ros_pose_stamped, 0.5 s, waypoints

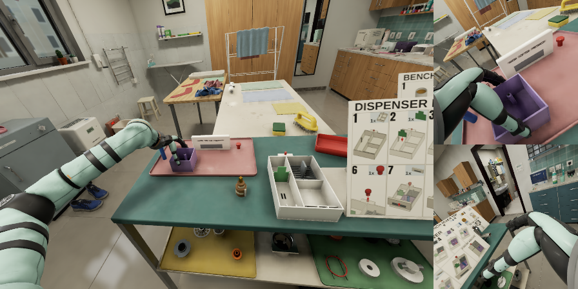R 297 -468 293, 83 39 -38, 42 -91 -1, 81, tips 13 -10 103, 18 89 104, 3 90 105. L 603 417 58, 13 -32 -94, -95 -31 -2, 81, tips 13 13 102, 18 -85 105, 3 -84 105. Base. Head 25 21. Camera 207 40 436, 73 40 -55, 42 -90 -10
right_pose: {position: {x: 0.2970, y: -0.4676, z: 0.2929}, orientation: {x: -0.813, y: -0.176, z: -0.540, w: 0.125}}
right_gripper: {position: 0.0806}
right_thumb: {thumb_x: 0.0126, thumb_y: -0.0103, thumb_z: 0.1033}
right_index: {index_x: 0.0178, index_y: 0.0890, index_z: 0.1043}
right_middle: {middle_x: 0.0034, middle_y: 0.0896, middle_z: 0.1053}
left_pose: {position: {x: 0.6030, y: 0.4171, z: 0.0578}, orientation: {x: 0.796, y: -0.579, z: 0.149, w: 0.093}}
left_gripper: {position: 0.0806}
left_thumb: {thumb_x: 0.0130, thumb_y: 0.0129, thumb_z: 0.1021}
left_index: {index_x: 0.0177, index_y: -0.0851, index_z: 0.1051}
left_middle: {middle_x: 0.0034, middle_y: -0.0841, middle_z: 0.1050}
base: {forward: 0.0000, left: 0.0000, turn_left: 0.000}
head: {pan: 0.444, tilt: 0.369}

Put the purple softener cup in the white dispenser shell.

left_pose: {position: {x: 0.6033, y: 0.4168, z: 0.0648}, orientation: {x: 0.796, y: -0.579, z: 0.149, w: 0.093}}
left_gripper: {position: 0.0674}
left_thumb: {thumb_x: 0.0124, thumb_y: -0.0055, thumb_z: 0.1066}
left_index: {index_x: 0.0177, index_y: -0.0713, index_z: 0.1062}
left_middle: {middle_x: 0.0034, middle_y: -0.0780, middle_z: 0.1051}
base: {forward: -0.0001, left: -0.0003, turn_left: 0.000}
head: {pan: 0.441, tilt: 0.369}
